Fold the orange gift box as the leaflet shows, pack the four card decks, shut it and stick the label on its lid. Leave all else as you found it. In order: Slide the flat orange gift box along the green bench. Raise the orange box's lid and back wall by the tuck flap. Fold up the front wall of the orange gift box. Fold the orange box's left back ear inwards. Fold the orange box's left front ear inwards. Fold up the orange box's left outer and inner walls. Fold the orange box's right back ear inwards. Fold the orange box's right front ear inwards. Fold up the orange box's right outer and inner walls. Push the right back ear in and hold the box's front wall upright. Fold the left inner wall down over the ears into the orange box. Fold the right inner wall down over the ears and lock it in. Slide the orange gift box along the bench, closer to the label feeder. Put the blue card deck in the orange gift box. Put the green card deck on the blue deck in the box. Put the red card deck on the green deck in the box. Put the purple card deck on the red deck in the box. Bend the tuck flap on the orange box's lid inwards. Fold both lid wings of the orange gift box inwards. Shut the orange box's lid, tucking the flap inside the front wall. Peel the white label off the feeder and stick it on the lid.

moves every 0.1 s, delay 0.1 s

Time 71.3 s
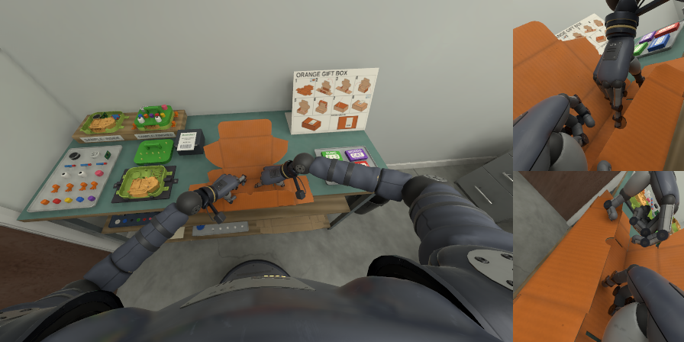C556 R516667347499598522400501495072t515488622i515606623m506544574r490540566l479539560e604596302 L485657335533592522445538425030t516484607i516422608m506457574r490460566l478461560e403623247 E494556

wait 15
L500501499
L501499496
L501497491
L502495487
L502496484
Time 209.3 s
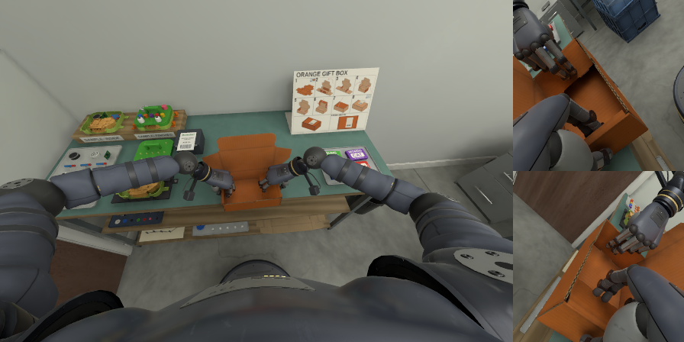C556 R519657339492599509401493488050t515517624i524581625m506581625r490541564l479540557e608601293 L470660333494600501400494493004t517465624i524445626m507447624r489456556l478459551e390582289 E494556

R503501501499499497500t500504500i500494500m500495500r500500499
R503501501499499497500t500504500i500494500m500495500
R504501501498499497500t500504499i500494499m500495499
R504501501498499497500t500504499i500494499m500495499
R503501501499499497500t500504499i500494499m500495499
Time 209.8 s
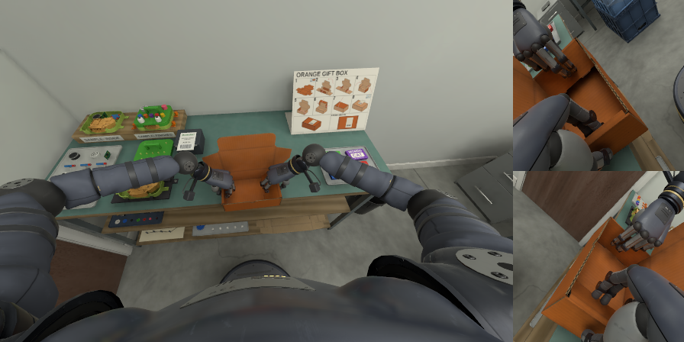C556 R521657339497600506401498486039t515523623i524577625m506577625r490541563l479540557e608600294 L470660333494600501400494493004t517465624i524445626m507447624r489456556l478459551e390582289 E494556

R503501501499499496500
R504500501499499496500t500502500m500496500
R504500501499499497500i499495500
R503501501499500497500m500496500
R503501501499500496500t500502500i499495500m500496499
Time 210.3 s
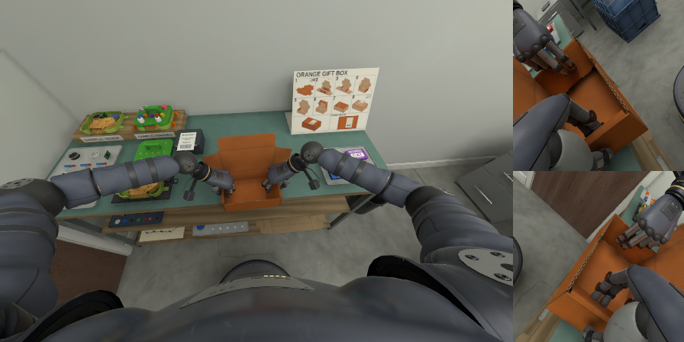C556 R522658339503600504401503485034t515526623i524574625m506574625r490541563l479540557e606600296 L470660333494600501400494493004t517465624i524445626m507447625r489456556l478459551e390582289 E494556

Ri500495499m500496499
Rt500502500i500495499m500496499
R500500500t500502500i500495499m500496499 L500500500500500500500
Ri500495500
Rm500496500
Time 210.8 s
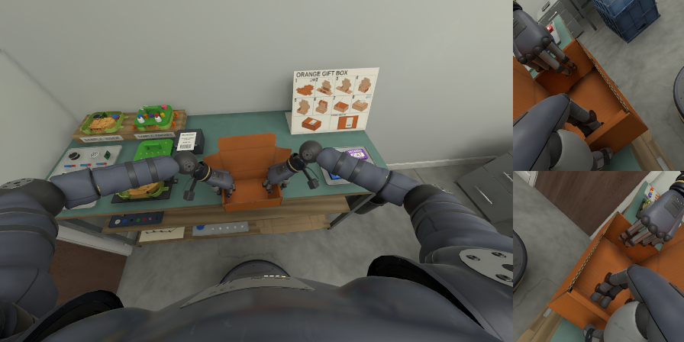C556 R522658338505600504401506485029t516528623i524572625m506572625r490541563l479540557e606599297 L470660333494600501400494493004t517465624i525445626m507446625r489456556l478459551e390582289 E494556

Rt500501500i500495500
Rt500502500m500496500
Ri499495499m500496499 Lm499509496
Rt500503500i499495499m500496499
Ri499494499m500496499
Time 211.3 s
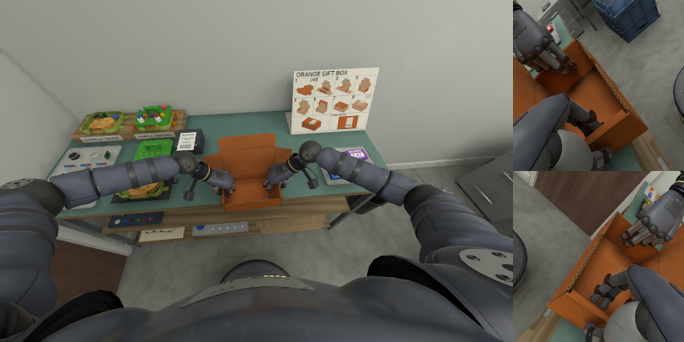C556 R522658338505600504401506485025t516530623i523570625m506569625r490541563l479540557e606599297 L470660333494600501400494493004t517465624i525445626m507446625r489456556l478459551e390582289 E494556

Ri500495499
R501500501t500504499i500494499m500496499 Lt502475490i497512496m499513493r500501500l501500501
R502500502499500499500t500506499m500495499r500500499l500500499 L498501500t502470486i496515494m498516491
R502499502t500507498i499494499 L498502499500501501500
Rt500507498i499493498m499494498l500500499 Lt502470485
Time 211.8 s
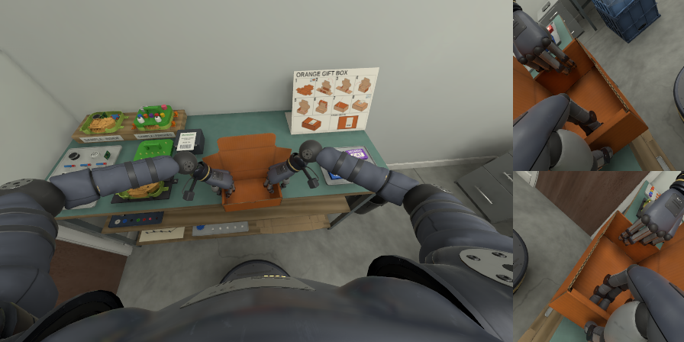C556 R523658339506600503401506485020t516533623i524567625m507567625r490541562l479540556e606599297 L470660333494600501400494493004t517464624i524445626m509446625r490457556l478459551e390582289 E494556

Rt500507498i499492498m499494498r500500499l500500499
R500500501t501507498m500493498
Rt501508498i499492498r500501499l500500499
Rt501510497i499492498m500493498r500501499
Rt501512496i499491498m499492497
Rt501513496m499491497r500500499l500500499 Lm496517490
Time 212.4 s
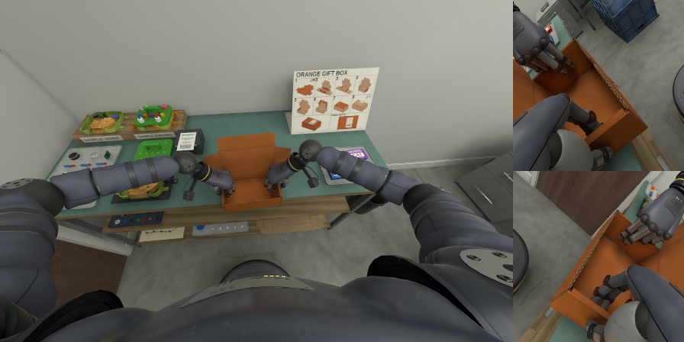C556 R523658339506600503401506485017t515534623i523566625m506565625r490542561l478540555e605599297 L470660333493600501400493494003t518464623i524445626m508446625r490457556l478459551e390582289 E494556

Rt502514496i499490498
Rt502515495i499490497m500491497r500500499
Rt502517494i499489497m500490496r500500499l501501499
Rt502518494i499488497m500489496
Rt502519493r499501499
Rt502521492i498487496m499488495r499501499l500500499
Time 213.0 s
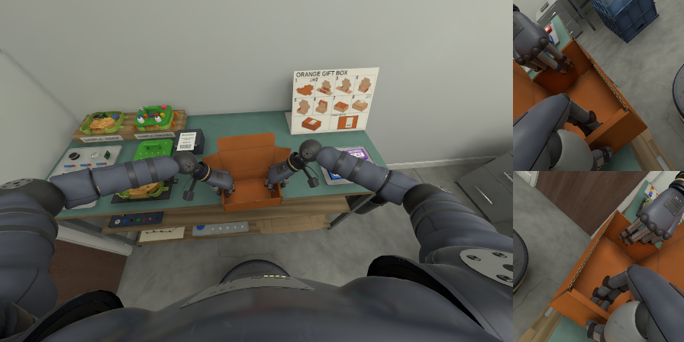C556 R523658339506600503401506485015t515534623i524564626m506564625r490542558l478541553e605599297 L470660333493600501400493494003t517464623i524445626m507446625r490457556l478459551e390582289 E494556

hold
Rt502523491m499487495r500500499l500500499
Rt503524490i498486495m499487494r500500499
hold
Rt503526489i498485495m499486494r500501499l500501499
Rt504527488
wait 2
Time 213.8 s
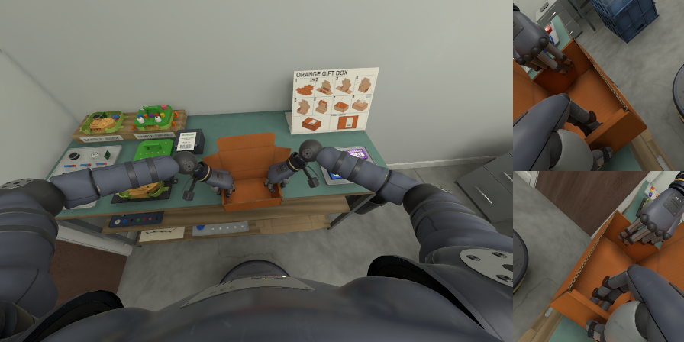C556 R523658339506600503401506485014t515534623i524564625m505564625r490543557l478542552e605599297 L470660333493600501400493494003t517464623i524445626m507446625r490457556l478459551e390582289 E494556

R501500500499500506500
R503500500498500513500 Lt501471486
R503501500498500515500i497484494m500486493r500500499
R503501500498500516500
R502501501498500516500
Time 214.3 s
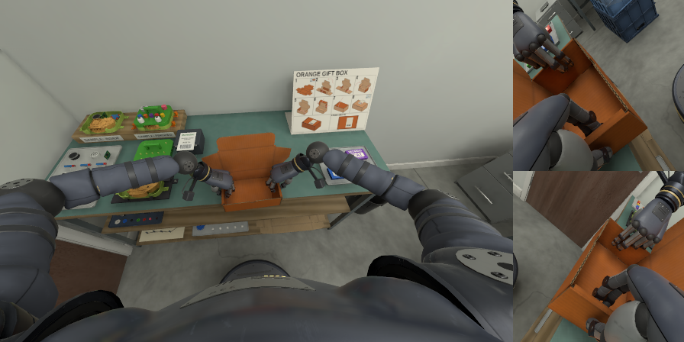C556 R523658339488599500402488485010t516538622i524563625m506563625r490543557l478542551e609601291 L469660333493600501400493494003t517464624i524445626m507447625r490457556l478459551e389582289 E494556

R501501501499500516500
R500501500499500514500t503521491i498487495m500488495
R500501500498500512500
R500500500498500510500
R499500500499500508500
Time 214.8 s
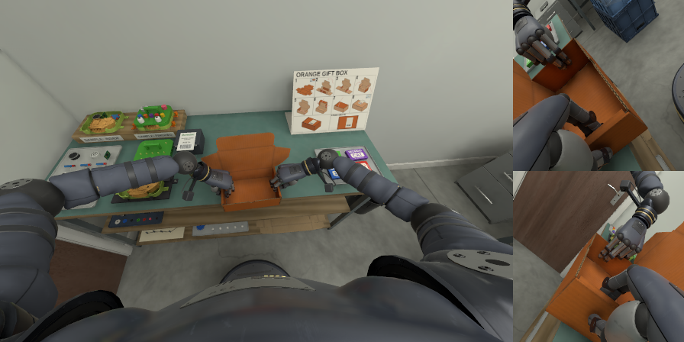C556 R524658339464593498408464485004t516542621i523560625m507560624r490543556l478542551e609605286 L469660333493600501400493494003t517465624i524445626m507447624r490457556l478459551e389582289 E494556

Rt503519491i498485494m499486493
hold
hold
R497499499500500493500t502514495i498488496m498489495l500500499
R495498498501499485500t501510497i498490497m498491496
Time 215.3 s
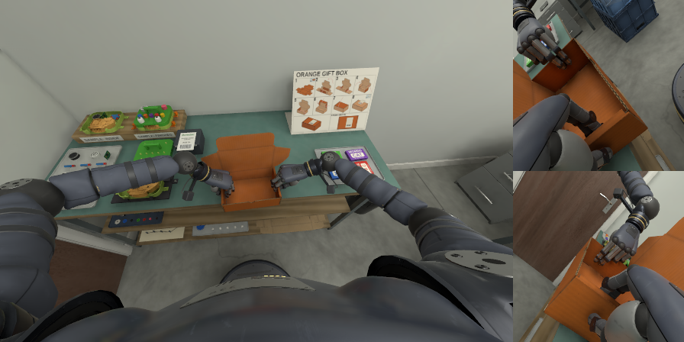C556 R524659339460591497410460486004t516542621i524560625m507560625r490543556l478542551e609606286 L469660333493600501400493494003t517465624i524446626m507447624r490457556l478459551e389582289 E494556

R494500498502499483500t501508498i498491497 Li497513495
R495502499502500483500t501507497i498493497m500493496
R496505499502500483500t501507497i499495498m500495497e496490517
R496507500502500484500t501507498m500496498
R497509500501500487500t501506499i499496499m500497499
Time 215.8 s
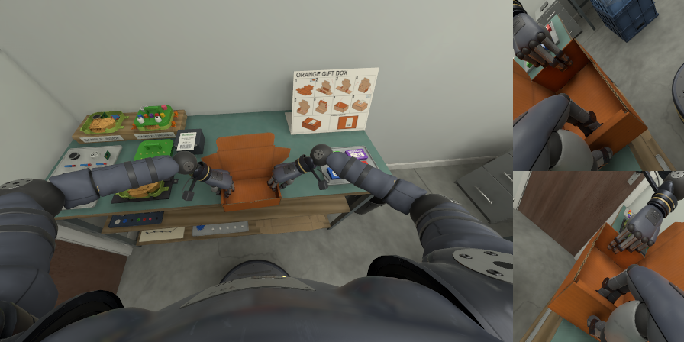C556 R523659339490599501402490484005t515539622i523559624m506559624r490543556l478542550e608600294 L469660333493600501400493494003t517465624i524445626m507447624r490457556l478459551e389582289 E494556

R498511500501500491500i499497499m500498499
R500512500500500495500t501508498m500499500
R501512499i500499500
R501513499t500508497i500498499r500500501
R501513499
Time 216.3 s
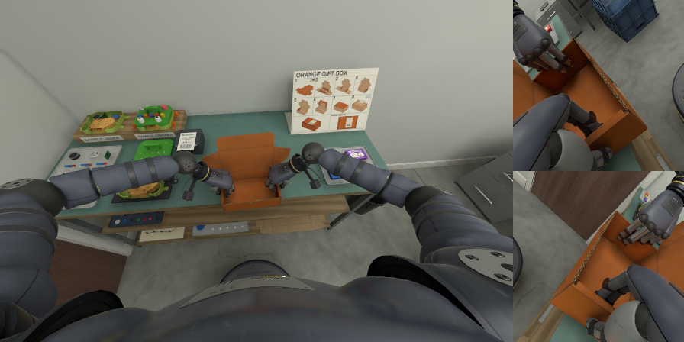C556 R523660340500600504401501484006t516537623i523558624m506558623r490543555l478542550e606600297 L469660333493600501400493494003t517465624i524445626m507447624r490457556l478459551e390582290 E494556

R501513499
Rt500508498
hold
hold
R501510499498500498500 L501502500500500499500t500475489i498510496m498513492r500499500l500500499
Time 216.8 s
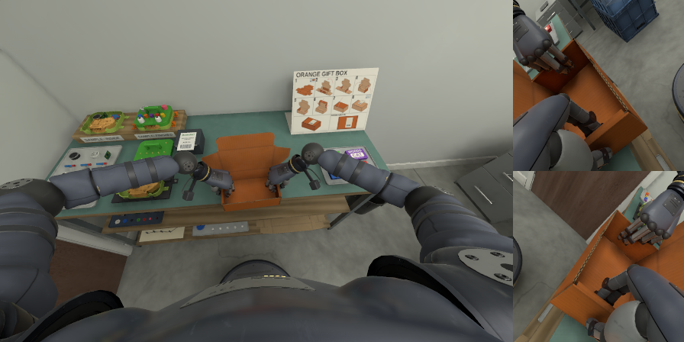C556 R523660340500600504401501484006t516536623i523557624m506558623r490543554l478542550e606600297 L469660333493600501400493494003t517465624i524445626m507447624r490457556l478459551e390582290 E494556

R501508500498500497500 L501504501500500498500t500478491i499508497m498512494
R500506500498501497500 L500506501500500497500t499481492i499507497m498510494
R500504500498501497500t500509497i500497499m500497499 L500508500500500496500t499482494i499506498m499509496
R500502501498500497500 L500510500t499484494i498505498m500508496
R499500501499500497500 L500512500t500486496i497509497m500506498
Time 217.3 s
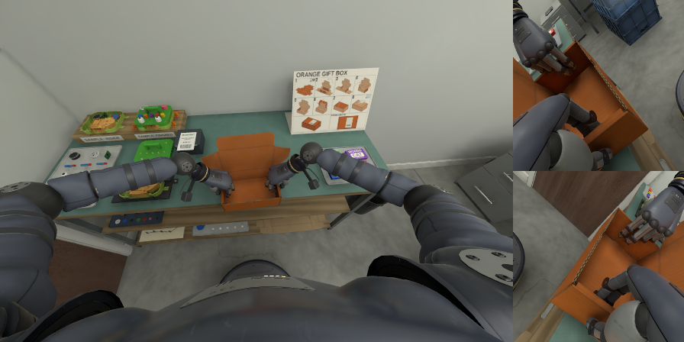C556 R523660340504600504401505485006t516537623i523558624m506558624r490543555l478542550e605600298 L469660333498600502400498494004t516466624i525446626m506447624r490456556l478459550e388583288 E494556

Ri499496499 L500513500t500486496i498508497m500505498
L499514500t500486496
Rt501508497 L499515500t500486496
hold
hold
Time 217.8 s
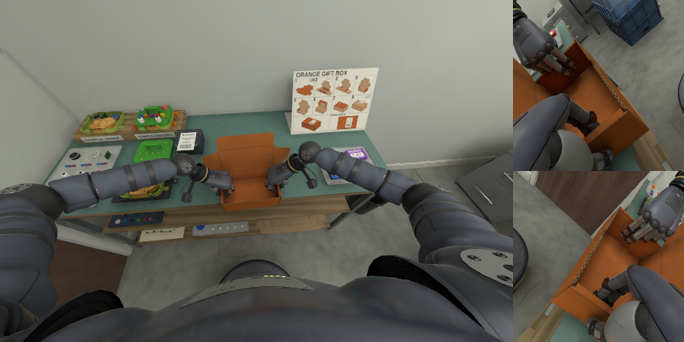C556 R523660340506600503401506485006t515537623i523558624m506558624r490543556l478542550e605599299 L469661334498600503400498494005t517468624i524448625m506449624r490456554l478459550e389584288 E494556

hold
hold
hold
hold
Rt502512496i499494498m500496498 L499511500t500483494i498507497m499504498
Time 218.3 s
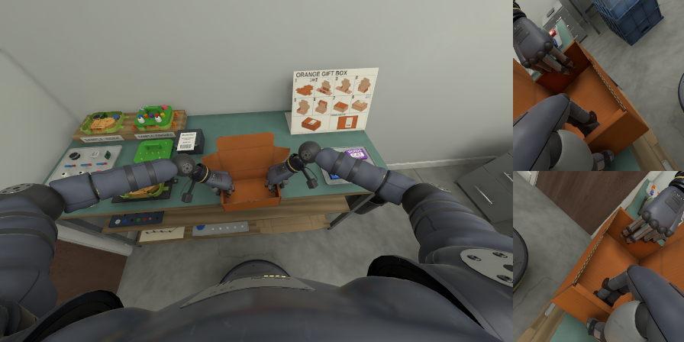C556 R523660340506600503401506485006t515537623i523558624m506558624r490543556l478542550e605599298 L469661334498600503400498494005t517468624i524448625m506449624r490456554l478459550e389584288 E494556

Rm500495498 L499508500498500501500t500482494m499505498
Rt502513496 L499505500498500502500
L500503501498500502500
L501500501498500502500
R499500502i499493498 L501498502499500502500
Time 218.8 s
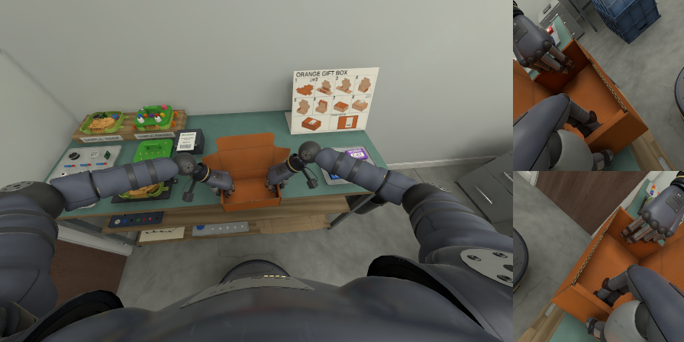C556 R523660339506600503401506485005t516537623i523558624m506558624r490543556l478542550e605599298 L469661333494600501400494494005t516467624i524447625m506448624r490456556l478459550e389583289 E494556

R499499506 L500497507
R499499512500501500500 L499497514500501500500
R498499519500502500500 L499498522500502500500
R497500523500502500500 L498500527500503500500
R497500520500502500500 L498500524
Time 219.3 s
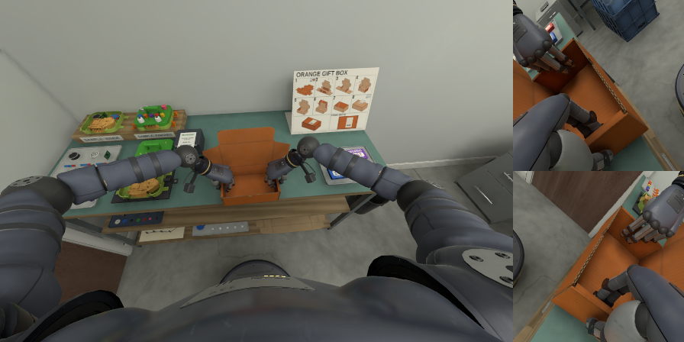C556 R522659347506600503401506487005t516537623i523557624m506557624r490543556l478542550e601599301 L469660342493600501400493496005t516467624i524447625m506448624r490456556l478459550e394583292 E494556

R498501514 L499500517500501500500e510498510
R499500507 L500499509e506498506
R500499502 Le502499502
L500500499
hold
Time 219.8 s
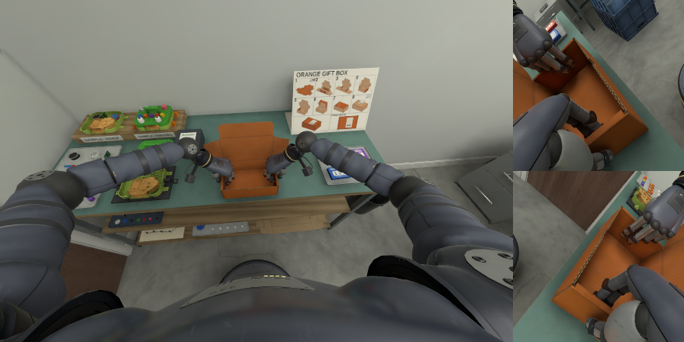C556 R522659351506600503401506488005t516537623i523557624m506557624r490543556l478542550e599599303 L468660347493600501400493497005t516467624i524447625m506448624r490456556l478459550e396583295 E494556

hold
hold
hold
L500501499
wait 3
B504500500
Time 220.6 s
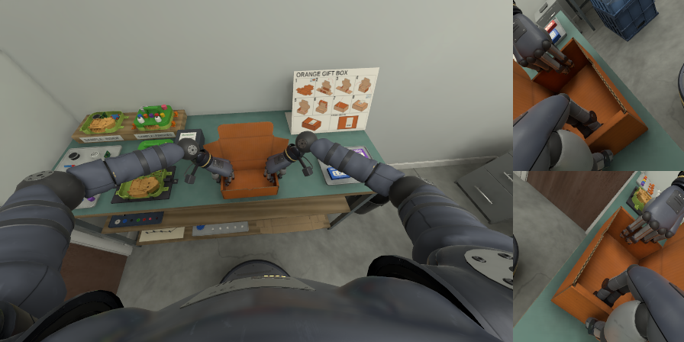C556 R522660351506600503401506488005t516537623i523557624m506557624r490543556l478542550e599599303 L468660346493600501400493497005t516467624i524447625m506448624r490456556l478459550e396583295 E494556

B516500500
B532500500
B544500500
L499503505 B547500500
Lt502483495m500506497 B542500500
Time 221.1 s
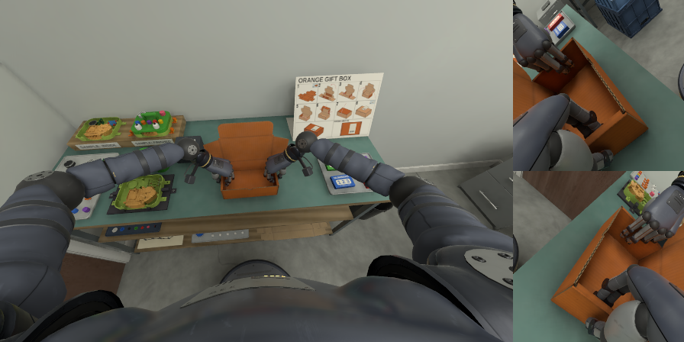C556 R522660351506600502401506488005t516537623i523557624m506557624r490543556l478542550e599599302 L468660346493600501400493497005t516467624i524447625m506448624r490456556l478459550e396583293 E494556

B531500500
B515500500
hold
hold
hold
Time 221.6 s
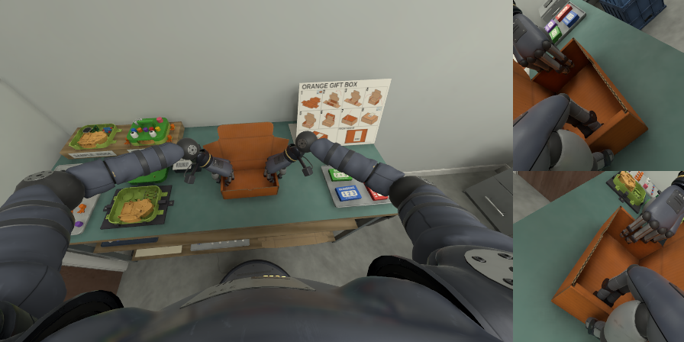C556 R522660351506600503401506488005t516537623i523557624m506557624r490543556l478542550e599599303 L468660346493600501400493497005t517467624i524447625m506448624r490456556l478459550e396583295 E494556

hold
hold
hold
hold
Rt501511496
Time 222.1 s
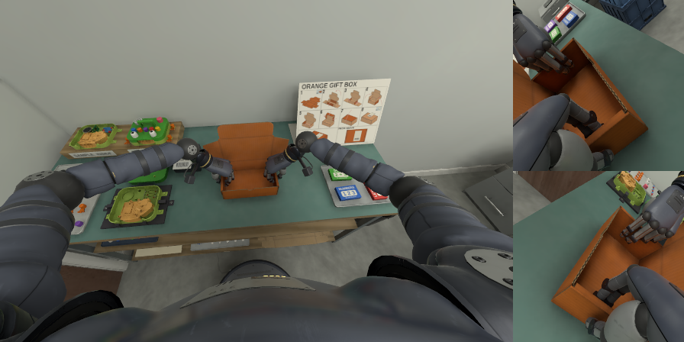C556 R522660351506600503401506488005t516537623i523557624m506557624r490543556l478542550e599599302 L468660346493600501400493497005t517467624i524447625m506448624r490456556l478459550e396583294 E494556

Rt500505498i500497499m500498499
Rt500499500i500501500m500501500
Rt500498500i500502500m500502500
Rt500497500i500503500m500503500 Lt501483494m499507496
Rt500496500i500504500m500504500
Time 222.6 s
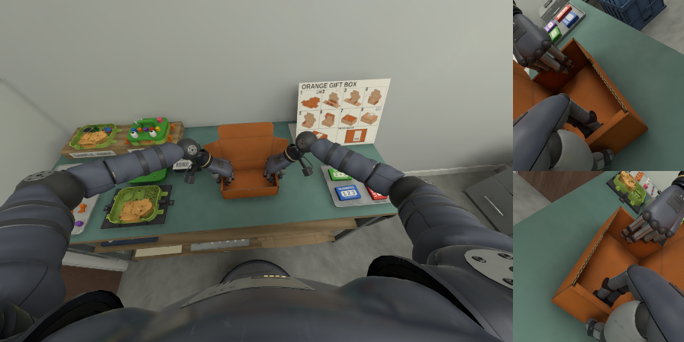C556 R522660351506600503401506488010t516535624i523560624m506560624r490543556l478542550e599599303 L468660346493600501400493497005t517467624i524447625m506448624r490456556l478459550e396583294 E494556

Rt500489501i500512501m500511501r500498504l501499503
Rt499481501i500519501m500519501r500499504
Rt499475501i500524501m500524501r500498507l501498506
Rt499478500i500520500m500521500l500499503
Rm500513500r500500504
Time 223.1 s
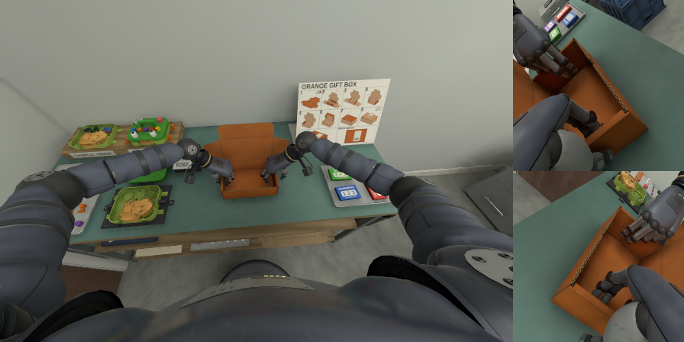C556 R522659351506600503401506488056t515512625i524583626m506583625r490541561l478540555e599599303 L468660346493600501400493497005t517467624i524447625m506448624r490456556l478459550e396583294 E494556

Rr500500503l500500502
Ri500502500r500500504
Rt500499500r500500504
Rr500500505l501500502
R500501500r500500505
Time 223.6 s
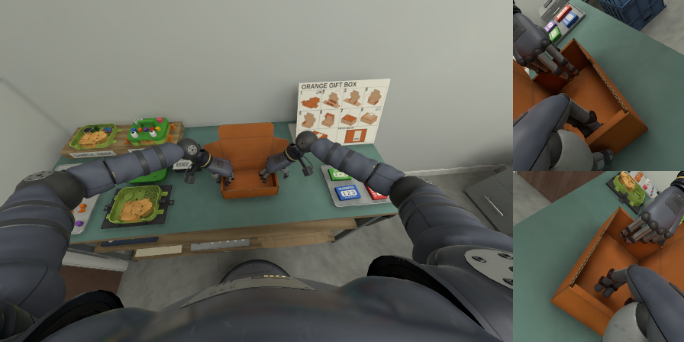C556 R522659351506600503401506488075t515502624i524592626m506592625r490540565l478540558e599599303 L468660346493600501400493497005t517467624i524447625m506448624r490456556l478459550e396583295 E494556

R500500500
R501491498r499500504l500499501
R501478496
R504467496500503500500r500500499
R510463496500507500500
